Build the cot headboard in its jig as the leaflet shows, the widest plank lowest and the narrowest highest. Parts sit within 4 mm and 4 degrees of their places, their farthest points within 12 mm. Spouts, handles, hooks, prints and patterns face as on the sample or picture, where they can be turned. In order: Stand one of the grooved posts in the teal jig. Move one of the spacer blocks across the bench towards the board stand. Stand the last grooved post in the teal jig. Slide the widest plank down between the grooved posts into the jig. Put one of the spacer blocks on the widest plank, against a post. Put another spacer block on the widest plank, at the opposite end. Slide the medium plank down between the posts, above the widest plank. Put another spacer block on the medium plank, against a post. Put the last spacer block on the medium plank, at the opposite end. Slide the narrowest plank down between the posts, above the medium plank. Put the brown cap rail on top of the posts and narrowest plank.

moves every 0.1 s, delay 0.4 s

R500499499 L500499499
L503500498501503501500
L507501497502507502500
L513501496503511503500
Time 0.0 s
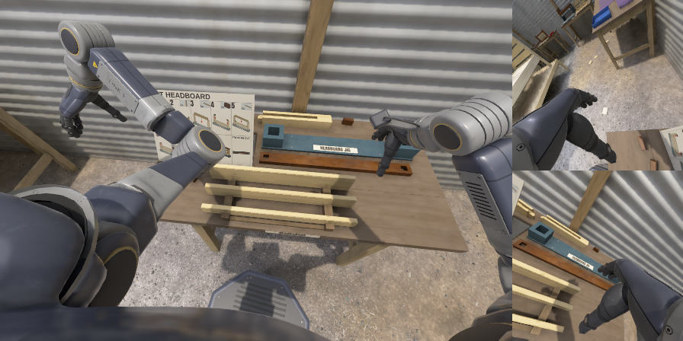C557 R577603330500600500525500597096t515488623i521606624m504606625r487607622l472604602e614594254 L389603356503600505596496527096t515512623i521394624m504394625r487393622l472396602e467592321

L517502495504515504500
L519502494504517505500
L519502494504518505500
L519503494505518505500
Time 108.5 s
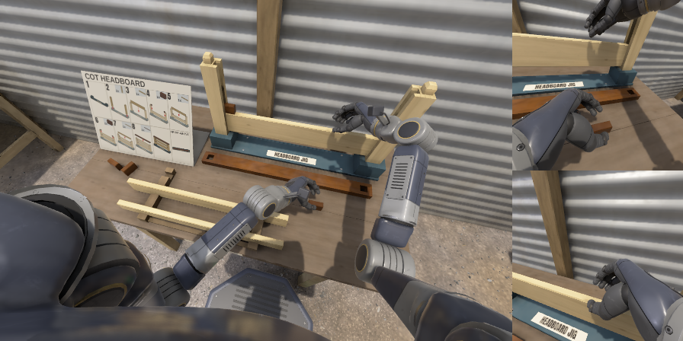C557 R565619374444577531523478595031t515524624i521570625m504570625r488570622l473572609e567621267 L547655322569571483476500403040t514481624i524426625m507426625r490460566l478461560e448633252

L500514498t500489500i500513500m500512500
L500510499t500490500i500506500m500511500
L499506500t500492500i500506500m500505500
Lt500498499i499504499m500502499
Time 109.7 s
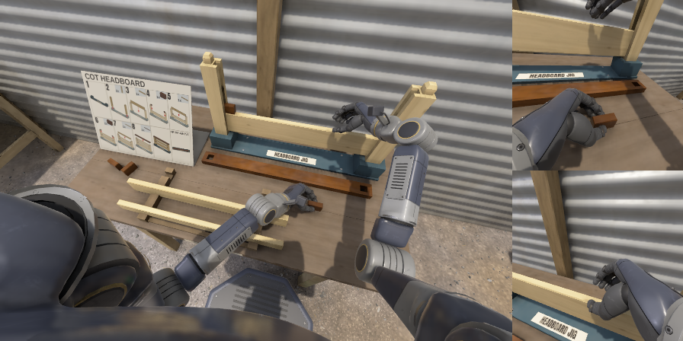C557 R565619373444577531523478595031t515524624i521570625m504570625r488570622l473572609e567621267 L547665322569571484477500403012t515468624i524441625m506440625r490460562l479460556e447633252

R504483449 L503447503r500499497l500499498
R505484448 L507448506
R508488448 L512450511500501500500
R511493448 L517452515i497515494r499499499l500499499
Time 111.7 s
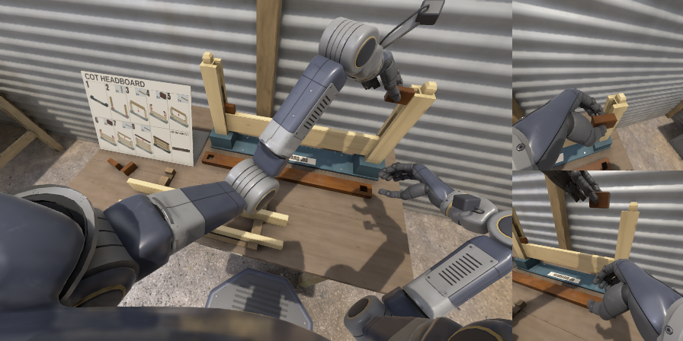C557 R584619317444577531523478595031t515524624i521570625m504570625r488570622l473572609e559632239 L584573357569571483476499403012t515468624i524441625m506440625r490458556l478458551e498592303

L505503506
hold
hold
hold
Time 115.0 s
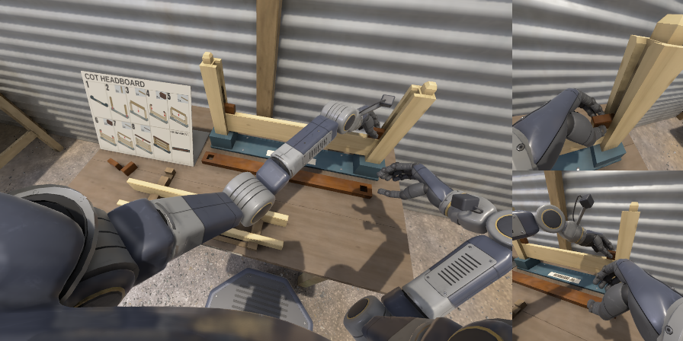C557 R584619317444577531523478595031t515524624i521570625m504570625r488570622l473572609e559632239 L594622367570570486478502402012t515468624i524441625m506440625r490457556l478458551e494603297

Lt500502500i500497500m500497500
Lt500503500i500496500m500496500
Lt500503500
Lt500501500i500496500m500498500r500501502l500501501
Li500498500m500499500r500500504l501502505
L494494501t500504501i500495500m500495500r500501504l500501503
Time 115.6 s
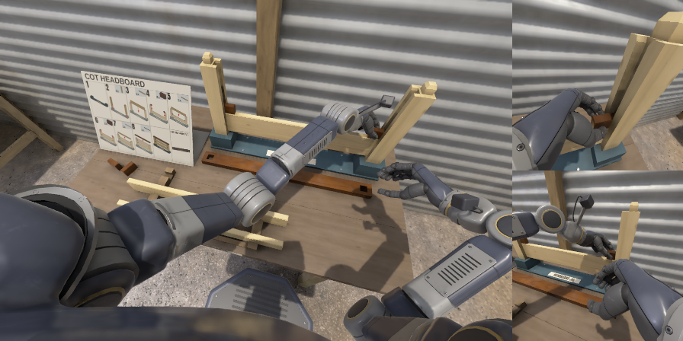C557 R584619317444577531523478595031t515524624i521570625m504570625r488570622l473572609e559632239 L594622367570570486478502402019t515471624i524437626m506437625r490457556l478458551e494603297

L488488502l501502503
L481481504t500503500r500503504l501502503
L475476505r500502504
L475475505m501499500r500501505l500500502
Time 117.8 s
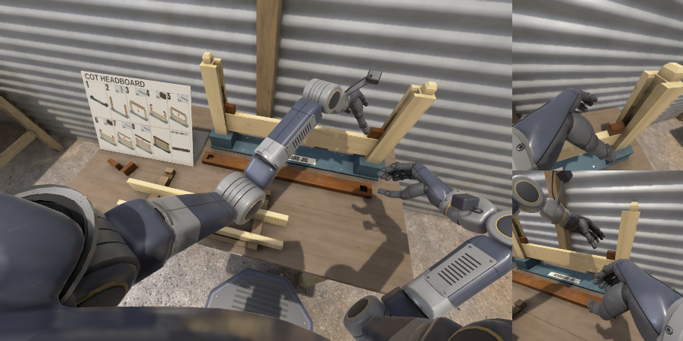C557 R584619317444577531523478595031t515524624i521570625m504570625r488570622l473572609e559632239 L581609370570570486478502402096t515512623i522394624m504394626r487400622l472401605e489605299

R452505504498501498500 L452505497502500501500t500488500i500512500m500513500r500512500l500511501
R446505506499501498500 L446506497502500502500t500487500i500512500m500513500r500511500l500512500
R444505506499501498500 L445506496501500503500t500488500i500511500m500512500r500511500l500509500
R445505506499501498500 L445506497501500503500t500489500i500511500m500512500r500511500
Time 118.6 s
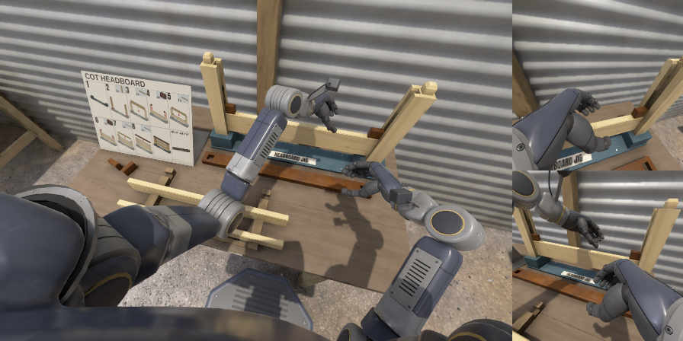C557 R555623321447579530523480595040t515519624i521574625m504574625r488575622l473577609e550632222 L553612369567574489479504402052t515486624i521419626m504419625r487419622l473422609e474619293

R445506506499500498500 L446506496501500503500t499503501i500501500m500502501
R446506506499500498500 L446506497501500502500t500494499i500503500m500501500
R446506506499501498500 L446507497502501502500t500503500i500499500m500501500
R446506505499501498500 L446507497502501503500t500503500i500499500
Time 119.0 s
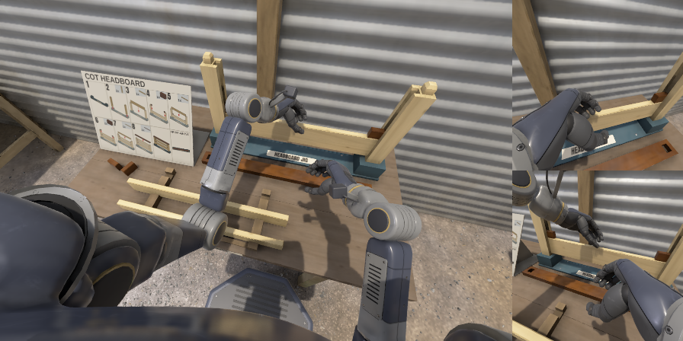C557 R534625323449581529523481595040t515519624i521574625m504574625r488575622l473577609e551632218 L532615368565576491478507403040t516478624i521424625m504422625r487424622l473423609e466624288

R446507504499501498500 L446506497501500503500
R448511500498501498500 L446506496501500503500
R450516493498501498500 L446507495502500502500
R458521485 L446508494502500502500
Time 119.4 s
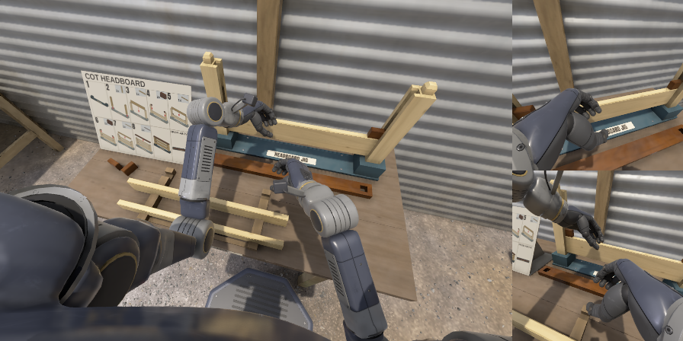C557 R510628326452584527523482596040t515519624i521574625m504574625r488575622l473577609e555633226 L508618367562578493478509403035t515476624i521427625m504425625r487425622l473423609e459627283

R470524478499501499500 L447508491502500503500
R481522478499501499500 L449509488502501503500
R490516483499500499500 L450511485501501503500
R496509489 L451513482501500503500
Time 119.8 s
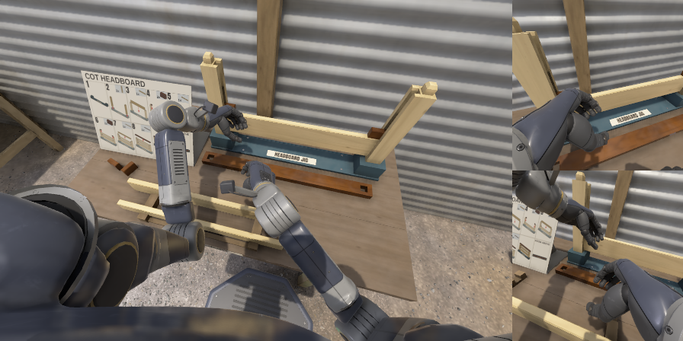C557 R487633326456586526523483596040t515519624i521574625m504574625r488575622l473577609e555632240 L484622365559580495478510403040t515480624i521426625m504426625r487425622l473423609e454629280

R499503495 L452514479502500503500
L454514476502500503500
L456515473502500503500
L458517470502500503500
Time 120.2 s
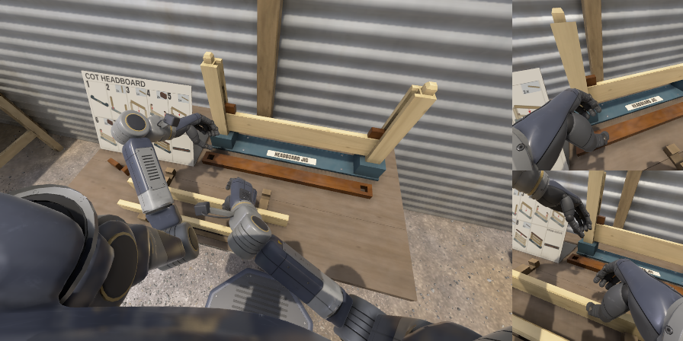C557 R477643317458587525524484596040t515519624i521574625m504574625r488575622l473577609e554632238 L458627360556583497477512404040t515481624i521426625m504426625r487425622l473423609e449629278

L460518468501500503500
L464517468501500502500
L469515470501500502500
L476512475501500502500
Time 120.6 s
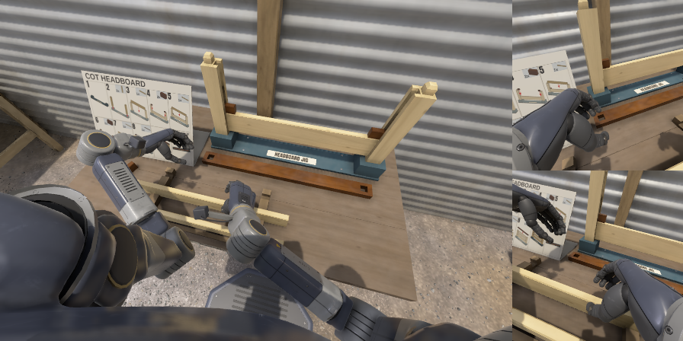C557 R477643317458587525524484596040t515519624i521574625m504574625r488575622l473577609e555632238 L437634349552585500476515404040t515481624i521426625m504426625r487425622l473423609e447630274

L484508483
L491504490
hold
hold
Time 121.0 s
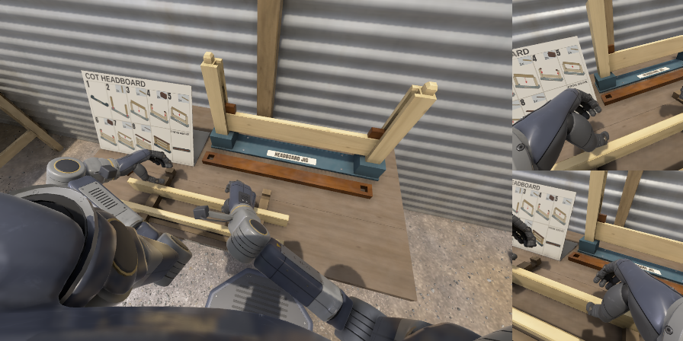C557 R477643317458587525524484596040t515519624i521574625m504574625r488575622l473577609e555632238 L422642336550587502476516404040t515481624i521426625m504426625r487425622l473423609e446631271

hold
hold
hold
R501500499 L501499499
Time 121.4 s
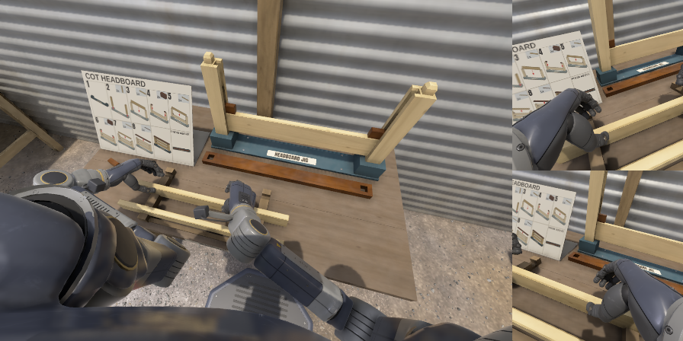C557 R477643317458587525524484596040t515519624i521574625m504574625r488575622l473577609e555632238 L418643332549587502476516404040t515481624i521426625m504426625r487425622l473423609e445631271

R502500499
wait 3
R500505499 L503505498
R501512499 L504512496
R501516499 L503516496
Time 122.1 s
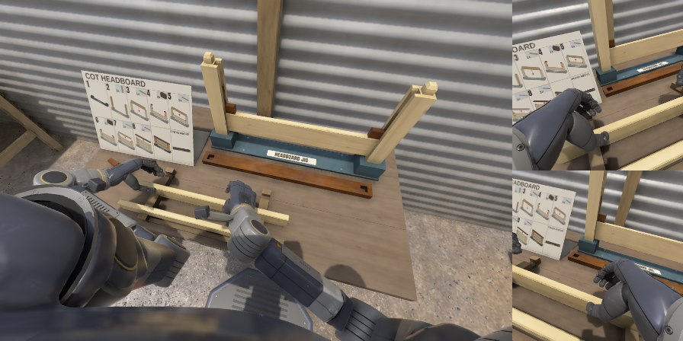C557 R477644317458587525524484596040t515519624i521574625m504574625r488575622l473577609e555632238 L418643332549587502476516404040t515481624i521426625m504426625r487425622l473423609e445631271

R501517499t500505500i500495500m500496500r500495500l500496500 L502517498t500496500i500503500m500504500r500505500l500503500
R501517499t500513500i500488500m500488500r500487500l500489500 L501517499t500489500i500511500m500511500r500513500l500511500
R501516500i500488500m500488500r500487500l500489500 L500516499t500489500i500511500m500511500r500513500
R501512500t500511500i500487500m500488500r500487500l500488500 L500513499500500501500t500490500i500511500m500512500r500513500l500511500
R501508499t500503500i500494500m500495500r500494500l500495500 L500509499t500491500i500505500m500505500r500506500l500506500
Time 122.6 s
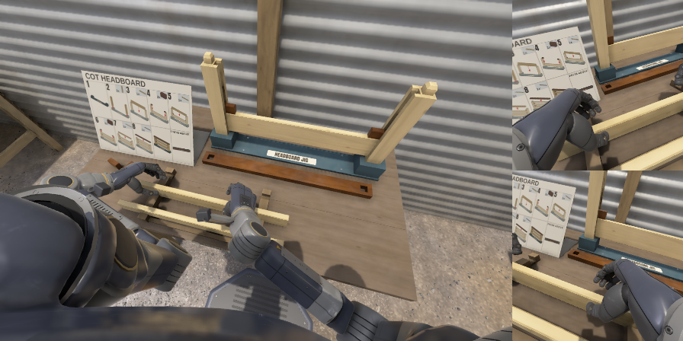C557 R477648317458587525524484596040t515519624i521574625m504574625r488575622l473577609e555633236 L419648331549587502476516404040t515481624i521426625m504426625r487425622l473423609e447632269

R501504498t500500499i500498500r500495499l500494500 L501504499t500501500m500505500r500504499l500506500
Rt502521492i499489495m500496497l500495500 Lt501492497i500505498m500502499r500503499l500504500
R500501499t505539481i498479490m500491495r500494498 Lt503471487i499515494m500507496r501505498
Rt507550469i498472485m501487493r501493497 Lt506454473i499524489m501512494r501507497
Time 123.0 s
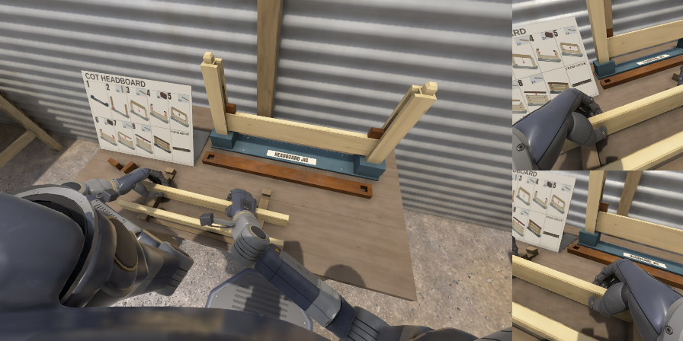C557 R478655317457587525524484596015t515531625i522561626m504560626r488559622l473563609e556633233 L419656332549587502476516404016t515469624i521438625m504439625r487440622l472436610e448632267

Rm501487493r501492497l501496499 Lt507452469i499526487m501513493r501508497l501504499
R501498499i499470485m501486493l501495498 L500497499t507453470i500528487m501515493l501505499
R501490499t507548469 L500489499i500528486
R501480499501501500500 L500479499
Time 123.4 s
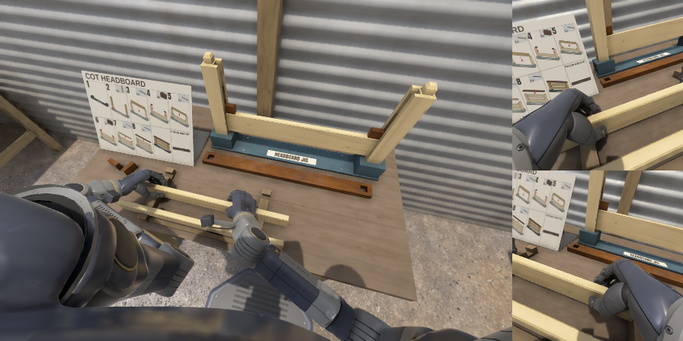C557 R478656317458587525523484596012t515533624i520560625m504559625r487558622l472559610e556633233 L419656331549587502476516404012t516467624i520440625m504440625r487441622l472440610e448632266

R501473499 L501474499r501509497l501505499
R502471499 L502472499
R510475503 L510475502
R520480506 L520479506l502503499
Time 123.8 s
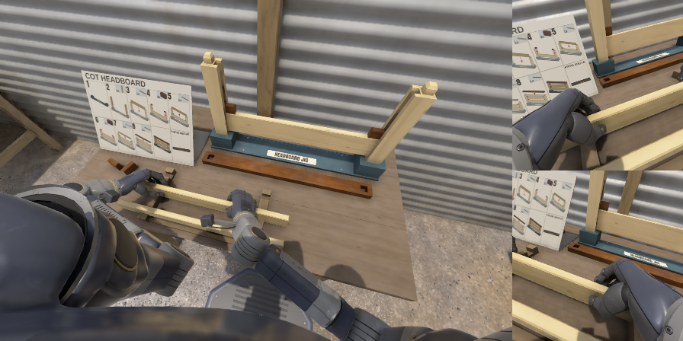C557 R478654317458587524523484596011t516533623i522560626m504559625r487558622l472558609e556633234 L419654331549587502475516404011t516466623i520440625m505441625r487441622l472441610e447632267

R531478509 L531478509
R538474511 L539474511
R541471513t506548469r501491496l502496499 L542472512r501509496l501505498
R542471513 L542471513
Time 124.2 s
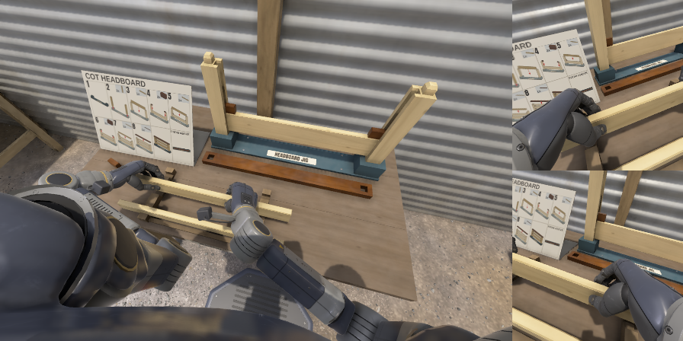C557 R481643318458587525523484596011t516533623i522560626m504559625r487558622l472558609e556633235 L422643332548588502475516404011t516467623i521440625m505441625r487442622l472442610e448632268

R541471513 L542471513
R541471513 L541471513501499499500
R541470514 L542471512
R541470514e507497526 L542470512
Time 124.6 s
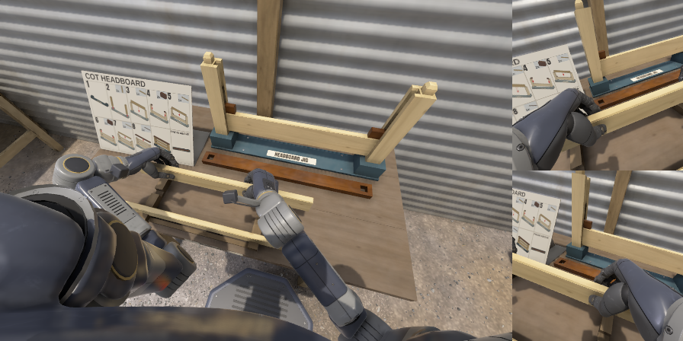C557 R497632323457587525523484596011t516533623i522560626m504559625r487558622l472558609e556633233 L438632338548588502475515404011t516467623i521440625m505441625r487442622l472442609e450632266

R541470514 L541470513
R540470514 L541470514
R538468516 L539469516
R535466518 L536466517
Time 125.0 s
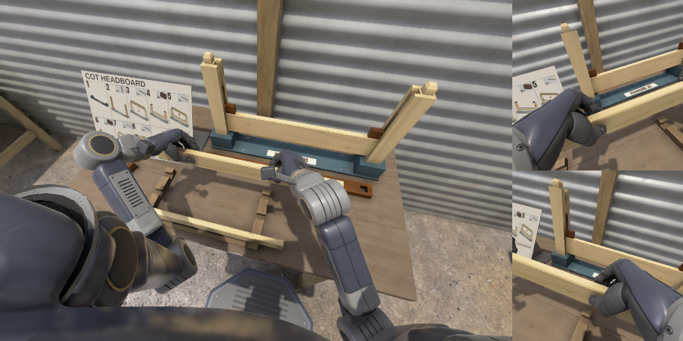C557 R515619330458587525523484596011t516533624i522560626m504559625r487558622l472558609e557632240 L457619344549587502475516405011t516467623i521440625m505441625r487442622l472442609e450631271

R532465521 L533465519
R529463523 L530464521
R526462525 L527463524
R523461526 L524461525
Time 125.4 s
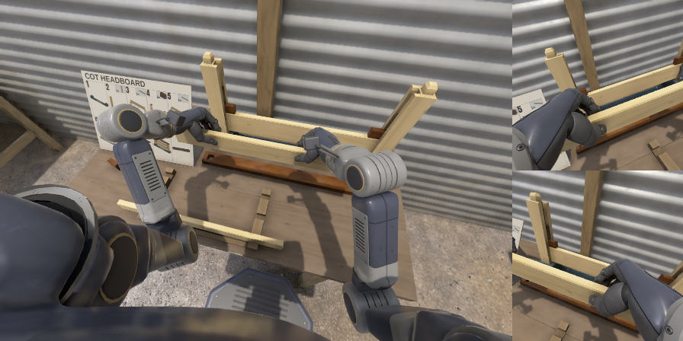C557 R530608335458587525523484596011t516533624i522560626m504559625r487558622l472558609e561629251 L472608350549587502475516405011t516467623i521440625m505441625r487442622l472442609e451629280

R519460528t505548470l502496499 L520461526
R515459529 L517460528
R512459530 L514460530
R510459531 L512459530t505453470i499527487l502504499
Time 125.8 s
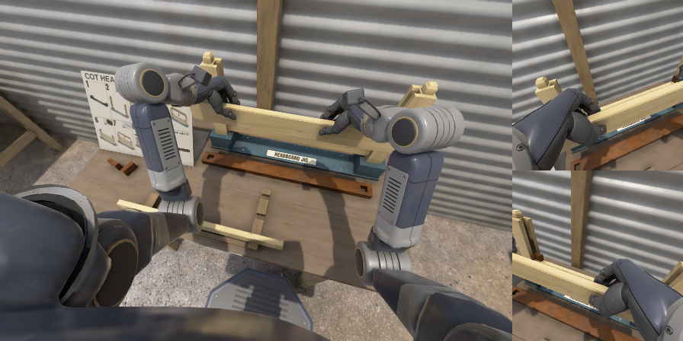C557 R545590347458587525523484596011t516533624i522560626m504559625r487558622l472558609e569616274 L486590361548587502475516405011t516467623i521440625m505441625r487442622l472442609e455616302

R510458531 L511459530
R509461530 L511462530
R508473528 L511474527
R507486524 L509487523
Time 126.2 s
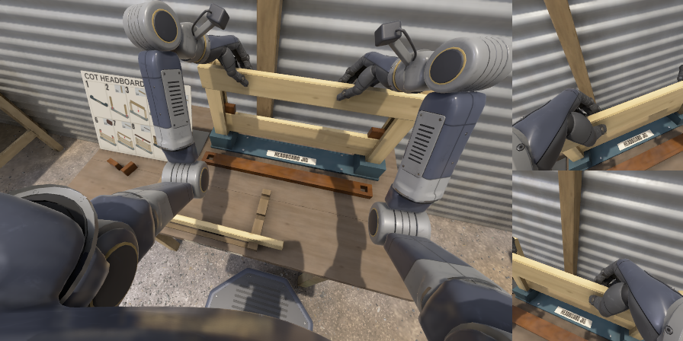C557 R552573360458587525523484596011t515533624i522560626m504559625r487558622l473558609e574600288 L493573374548588502475516405011t516467623i521440625m505441625r487442622l472442609e458600317

R503500515 L505501514
R499509506 L501510504
R497508501 L499509500
R497502499
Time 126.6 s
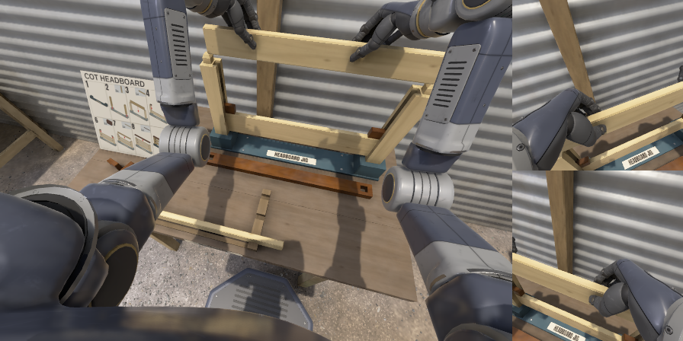C557 R557559372458587524523484596011t515533624i522560626m504559625r487558622l473558609e575585295 L498560387548588502475516404011t516467623i521440625m505441625r487442622l472442609e460586324

hold
L500501498
R497501500 L500502499
R496505500499502499500 L499508500499500499500
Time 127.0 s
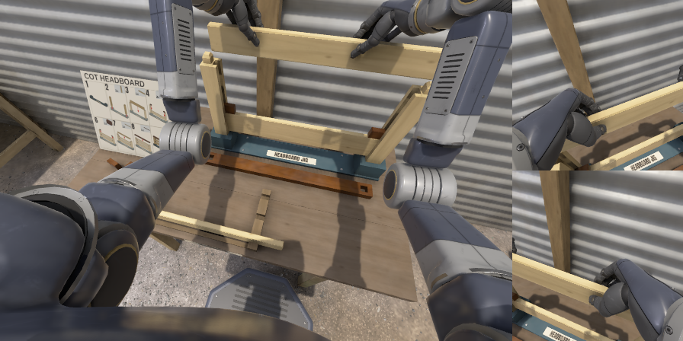C557 R558562375458587525523484596011t515533624i522559626m504559625r487558622l473558610e575587295 L499562389548587502475516404011t516467623i521440625m505441625r487442622l472442609e460588323

R495510501499502498500 L498515500499500498500
R496513501499501498500 L498519500
R497514500 L499519499500499498500
R497513499500501499500 L499516498
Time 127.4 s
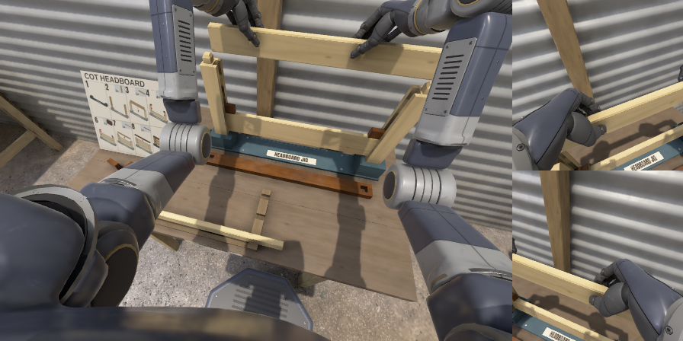C557 R558562375458587525523484596011t515533624i522559626m504559625r487558622l473558610e575587295 L499562389549587502475516404011t516467623i521440625m505441625r487442622l472442609e460588323

R497511499 L499512498
R495508500 L497508499
R494508501500501501500 L495505500500500501500
R495508500501501502500 L496504500500499502500
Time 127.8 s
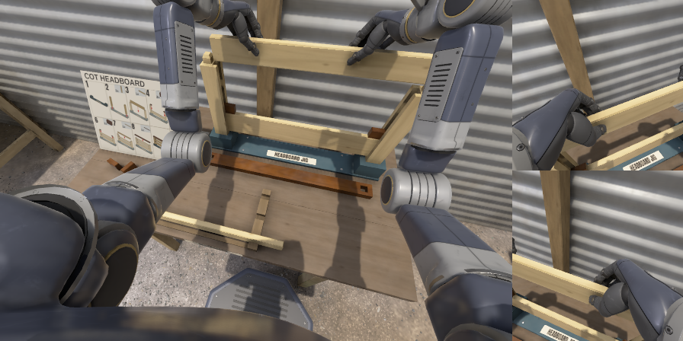C557 R557568375460588524523484596011t515533624i522559626m504559625r487558622l473559610e575591293 L499570390551586502475516404011t516467623i521440625m505441625r487442622l472442609e460595320

R497507500501501502500 L499503499500499502500
R498504500500501502500
hold
hold
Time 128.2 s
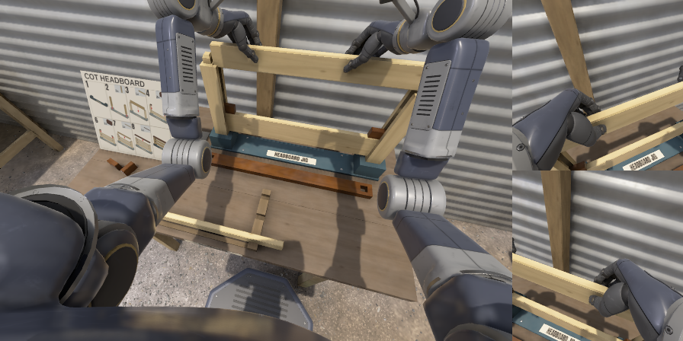C557 R556572375460588524523484596011t515533624i522559626m504559625r487558622l473559610e574594291 L498573390550586502475516405011t516467623i521440625m505441625r487442622l472442609e459596319

R497511499 L499512498
R497524499t505547471m500487494l503495498 L500525498
R498536500 L500536499
R498543500 L500543499
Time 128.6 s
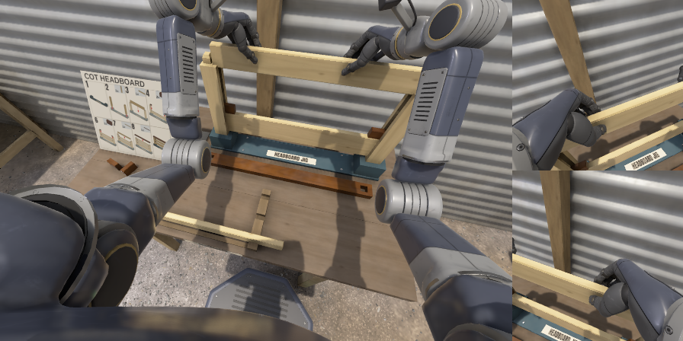C557 R556573375458587525524484596011t515533624i522559626m504559625r487558622l473559610e574595291 L498573390549587502475516405011t516467623i521440625m505441625r487442622l472442609e459596319

R498547499l502496499 L500547498
R498545499 L500546498
R498537499 L500538498
R498529499 L500529498
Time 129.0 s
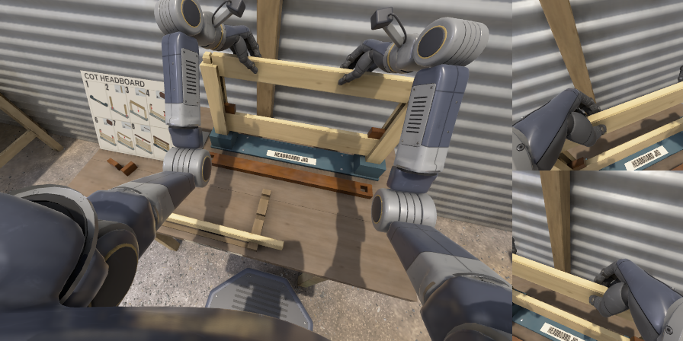C557 R557584375458587525524484596011t515533624i522559626m503559625r487558622l473558609e572604285 L498585390549587502475516405011t516467623i521440625m505441625r487442622l472442609e459605313

R498521499 L499521498
R497515499 L499515498
R497508499 L499509498
hold
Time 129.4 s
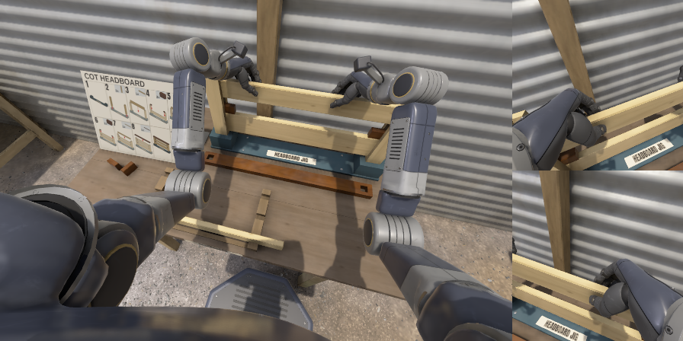C557 R557602375458587525524484596011t515533624i522559626m503559625r487558622l473559609e570613277 L499602390549587502475516405011t516467623i521440625m505441625r487442622l472442609e458613305

Rt505547471m502487494r501490496l501496498
hold
Rt502538482i498477490m501490496r501493497l500497499 Lt502462481i499521491m500511495r501507497l501503499
Rt500514496i499492498m500496499r501498499l500499500 Lt500486496i500507498m500504499r501502499l500501500
